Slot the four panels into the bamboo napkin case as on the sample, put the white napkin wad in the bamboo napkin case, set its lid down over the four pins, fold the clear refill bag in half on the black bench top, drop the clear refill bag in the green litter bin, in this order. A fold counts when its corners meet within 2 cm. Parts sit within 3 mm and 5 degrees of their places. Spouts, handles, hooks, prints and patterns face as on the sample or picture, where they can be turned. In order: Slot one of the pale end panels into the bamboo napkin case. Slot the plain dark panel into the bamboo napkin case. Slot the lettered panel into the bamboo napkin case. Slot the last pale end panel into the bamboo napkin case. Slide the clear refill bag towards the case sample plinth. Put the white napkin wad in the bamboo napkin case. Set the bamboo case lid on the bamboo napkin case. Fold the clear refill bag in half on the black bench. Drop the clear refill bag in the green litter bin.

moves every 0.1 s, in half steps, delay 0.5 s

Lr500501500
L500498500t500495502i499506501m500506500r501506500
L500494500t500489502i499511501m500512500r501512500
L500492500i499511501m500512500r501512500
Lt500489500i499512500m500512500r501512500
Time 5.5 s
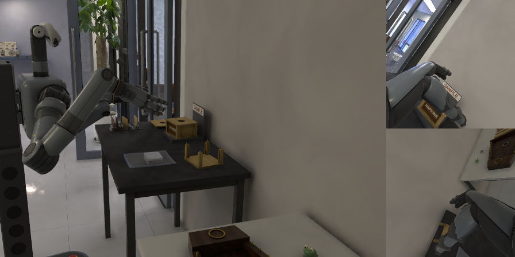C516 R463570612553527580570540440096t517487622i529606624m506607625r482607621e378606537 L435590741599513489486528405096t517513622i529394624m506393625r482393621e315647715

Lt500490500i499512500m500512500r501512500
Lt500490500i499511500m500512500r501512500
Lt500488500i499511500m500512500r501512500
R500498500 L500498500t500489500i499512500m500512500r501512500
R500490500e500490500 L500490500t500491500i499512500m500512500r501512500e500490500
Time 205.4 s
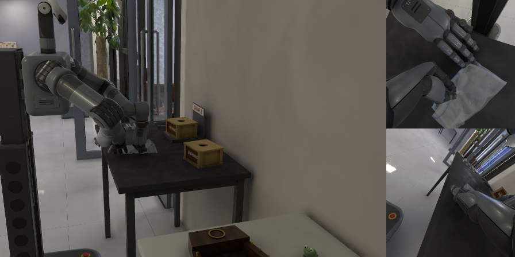C516 R412665676506600505486496599029t558603574i533643596m506653601r478644597e426578571 L435655707508579561510439578000t515462624i524450625m506449625r487452621e380586763

R508502494
R511500493
R513498494
R510490497e509480503
R506482500
R510486508m500501500
R517496512
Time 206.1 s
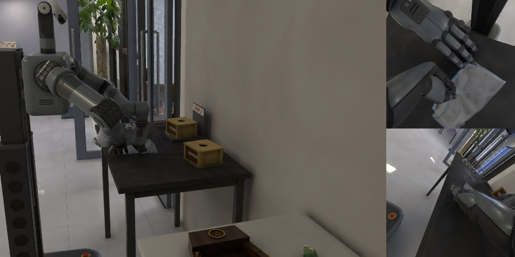C516 R414665675506600505486496599028t558603574i533643596m506653601r478644597e426577571 L435655708508579561510438578000t515462624i524450625m506449625r487452621e380586763

R514506509
R505514504
R500516500
R500514500
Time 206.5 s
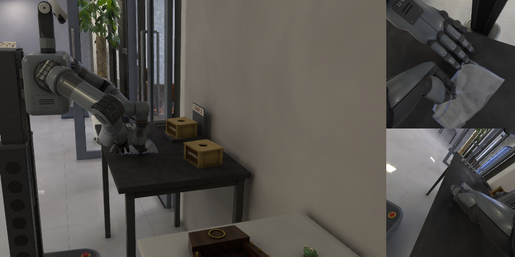C516 R416662675506600504486497599028t558603574i533643596m506652602r478644597e428573572 L435655708508579561510438578000t515462624i524450625m506449625r487452621e380586762

hold
hold
hold
Rm500497503 L504500501
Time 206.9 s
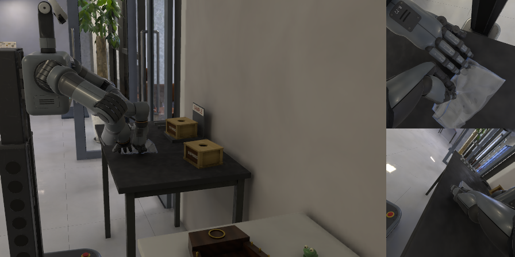C516 R418664677506600504486497599028t558603574i533643596m506653602r478644597e428574573 L435655708508579561510439578000t515462624i524450625m506449625r487452621e380586762

L506500500500498500500
L511500500500496500500
Rm500497504 L513500500500496500500
Rm500496504 L513500500500496500500
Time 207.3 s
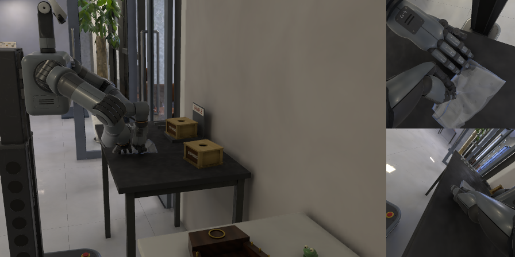C516 R418665677506600505486496599029t558603574i533643596m506655599r478644597e428575573 L435655707508579561510438578000t515462624i524450625m506449625r487452621e380586762

Rm500496505 L512500502500496500500
L510500501500496500500
Rm500496505 L508502501500496500500
Rm500495505
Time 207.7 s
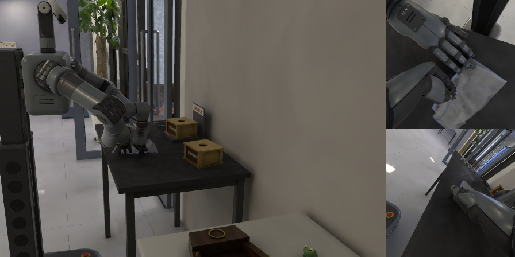C516 R418665677506600505486496599029t558603574i533643596m506654599r478644597e428575573 L437655708507579561509438578000t515462624i524450625m506449625r487452621e381586762

L502500501
Rm500495505
hold
hold
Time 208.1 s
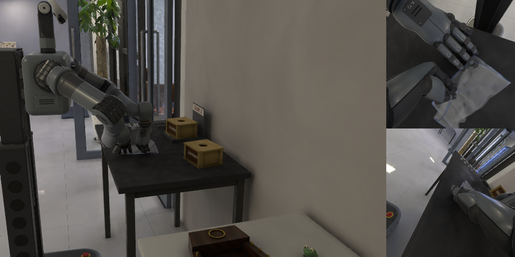C516 R418665677506600505486496599029t558603574i533643596m506654600r478644597e428575573 L439655708505579561507439579000t515462624i524450625m506449625r487452621e382586761

hold
R499496497m500496505
R497488497
R486484497
R477486498
R473496497m500502497
R478508496m500503496
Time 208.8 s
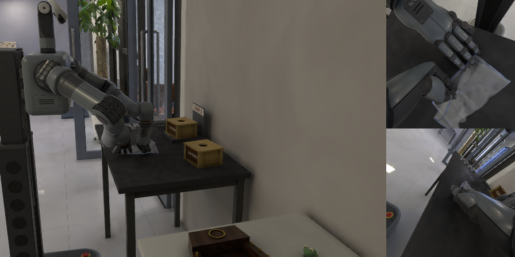C516 R418665677506600506486495599028t558603574i533643596m506653601r478644597e428575573 L440655708505579561506439579000t515462624i524450625m506449625r487452621e383586760

R485514499m500503496
R494516500m500502498
R498510499 L498500499
L494500498
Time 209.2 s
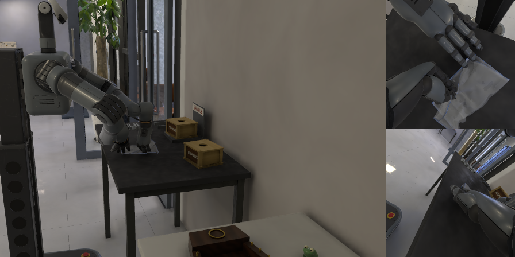C516 R415662676506600504486496599026t558603574i533643596m506649605r478644597e427575572 L440655708505579561506439579000t515462624i524450625m506449625r487452621e383586760

Rm500499502 L491500497
L489500496
Rm500498502 L491500497
Rm500498503 L494500500
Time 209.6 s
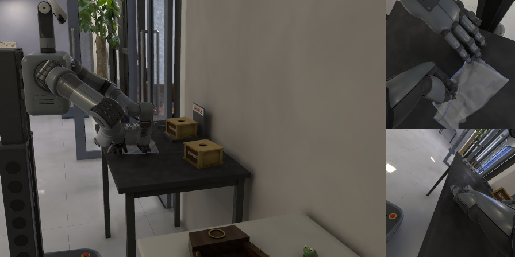C516 R412665676506600504486497599028t558603574i533643596m506653601r478644597e426577571 L440655708505579561506439579000t515462624i524450625m506449625r487452621e383586760

hold
Rm500497503 L498500499
Rm500499501
Rm500498501
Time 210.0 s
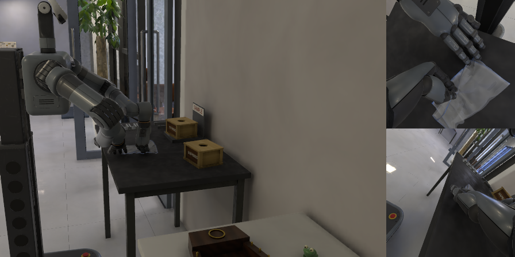C516 R412665676506600505486496599029t558603574i533643596m506654600r478644597e426578571 L438655707505579561506439579000t515462624i524450625m506449625r487452621e382587761

Rm500497503
R502502501499498502500 Lt503481493i499510496m500505497r500498500
R504500499499496504500 Lt502493497i500497500m500497499r499493500
R506500500497492508500 L501496496t502504499i501490500m500489500r499486500
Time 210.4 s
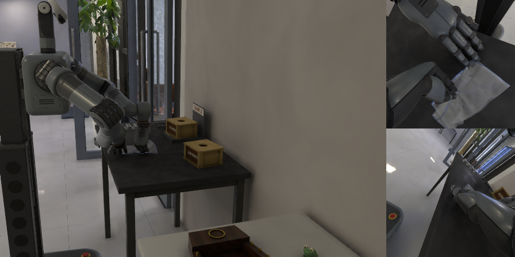C516 R412665676506600505486496599029t558603574i533643596m506654601r478644597e426578571 L437655707505579561506439579000t515462624i524450625m506449625r487452621e382587761

R510502501496488511500 L501490490t502508500i501492499m500489500r499488500
R510502501495486515500m500497503 L503488480t501511500i501488499m500490500
R512500502493486514500m500497504 L504488472t500506500i501493500m500496500r500496500
R510500501493488513500 L506484466t500502500i500496501
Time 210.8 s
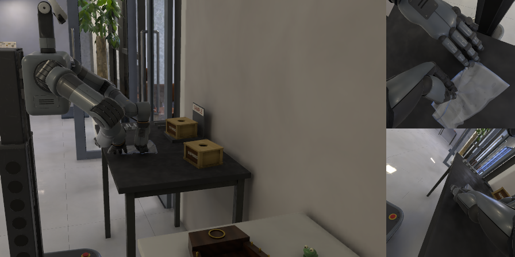C516 R412665676505600505484496599028t558603574i533643596m506653601r478644597e427576572 L437655707505579561506439579000t515462624i524449625m506448625r487450621e382587761

R509502499495492509500 L509480463
Rm500496504 L518464474i500501500
L525446496500498500500
Rm500495505 L526446516499490504500
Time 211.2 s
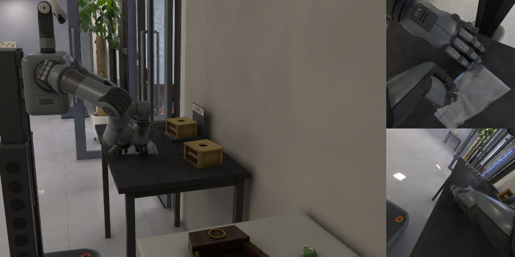C516 R414665676496600504476496597029t558603574i533643596m506653600r478644597e432569577 L437653704505579561506439579015t517469623i525438624m506437625r486439621e383587760

L523462530495478509500
L520480535494472511500
L514492533494474511500
L510498525495480509500
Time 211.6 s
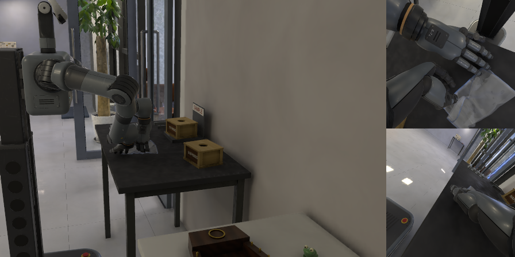C516 R415664676491600502472496596029t558603574i533643596m506654600r478644597e438559587 L440647698505579561506439579017t517470624i525437625m506436625r486437621e387586756

Rm500496505 L507500515498486506500
L504500508
L501500503500498500500
hold
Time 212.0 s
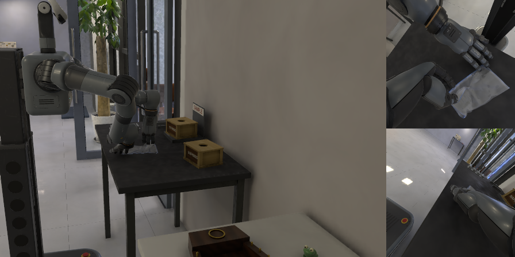C516 R415664676491600502472495596028t558603574i533643596m506653601r478644597e438559587 L444640704490581558497441581017t517470624i525437625m506436625r486437621e389583757

hold
L499498502496500499500t500501500i500499500m500499500r500498500
Rm500495505 L499498504490500499500t500506500i501493500m500494500r499493500
L499498508480498495500t500509500i501490500m500491500r499490500
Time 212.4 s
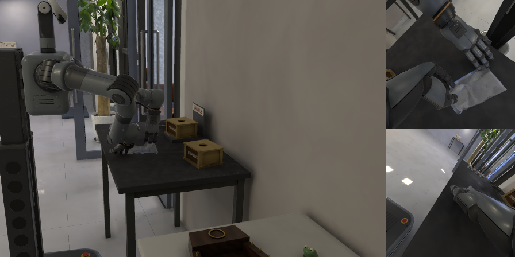C516 R415664676491600502472495596028t558603574i533643596m506653601r478644597e438559587 L445639707483581556492443581017t517470624i525437625m506436625r486437621e388583758

L500496511473498493500t500508500
L499494515467498491500
L499496515465498490500
L499496515465496490500
L499496515465496492500
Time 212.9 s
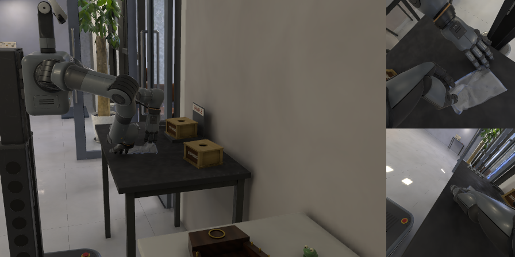C516 R415664676491600502472495596028t558603574i533643596m506653601r478644597e438559587 L445639707484584551491447584023t517473624i525433625m506433625r486433621e385583760

L498498516463498491500
L498498516464498489500
L499498515464498489500
L499498515465498492500
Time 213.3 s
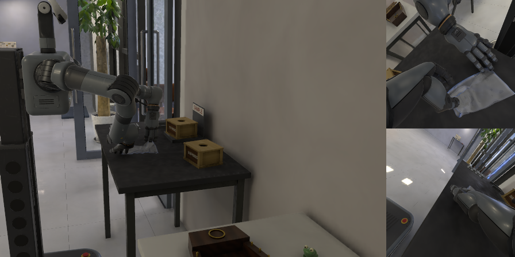C516 R415664676491600502472495596028t558603574i533643596m506653601r478644597e438559587 L445638709490595529487470594035t517479624i526427625m506427625r485427621e375585767

Rm500496505 L499498515467496492500
L500498513471496492500
L499500508479498495500
L501500504486500497500
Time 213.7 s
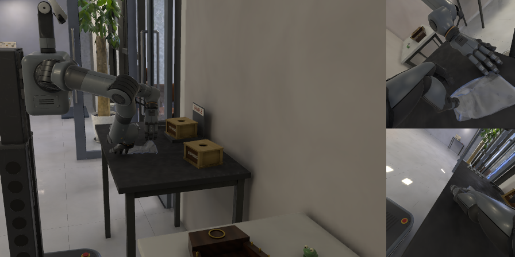C516 R415664676491600502472495596028t558603574i533643596m506653601r478644597e438559587 L445638711497600502483498599036t517479624i526427625m506427625r485427621e364588771

L501502503494500498500
L500500500498500499500
hold
Rm500495505 L500500500
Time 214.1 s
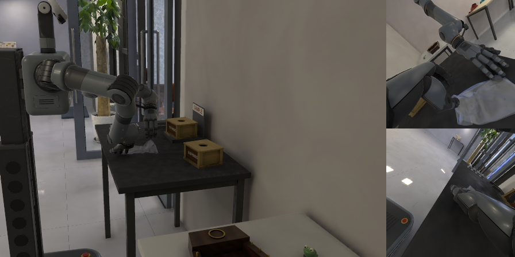C516 R415664676491600502472495596028t558603574i533643596m506653601r478644597e438559587 L445637713503598481482520596036t517479624i526427625m506427625r485427621e358590772

hold
L500502500501502496500
L501504498502506494500
L501508496504510489500
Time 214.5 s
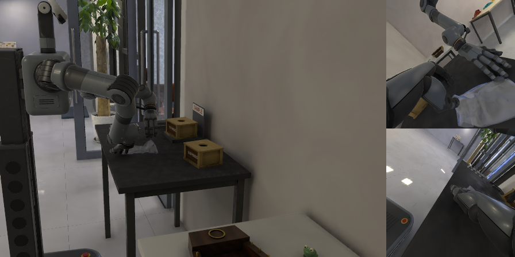C516 R415664676491600502472495596028t558603574i533643596m506653601r478644597e438559586 L445637714505597474482526595036t517479624i526427625m506427625r485427621e357592771

L502512494505512485500
L500514494507514481500
L502516494507516481500
L505520493505512485500
L505526491503508491500
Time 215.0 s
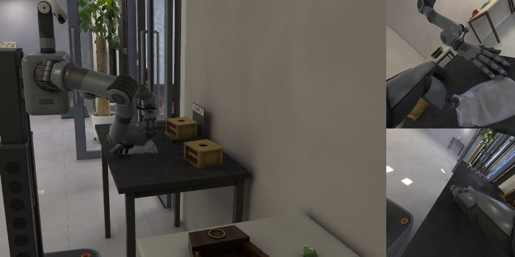C516 R415664676491600502472495596028t558603574i533643596m506653601r478644597e438559587 L446638713507597475486526596036t517479624i526427625m506427625r485427621e357592771

L505526493
L504520495
L503512499
hold
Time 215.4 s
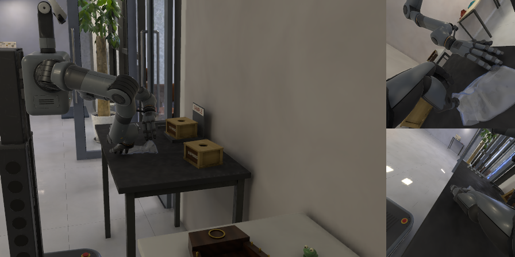C516 R415664676491600502472495596028t558603574i533643596m506653601r478644597e438559587 L446641712518596479500522598036t517479624i526427625m506427625r485427621e357593770

L500500500
Lt500496500i500503500m500503500r500503500
Lt500494500i500505500m500506500r500505500
Lt500494500r500505500
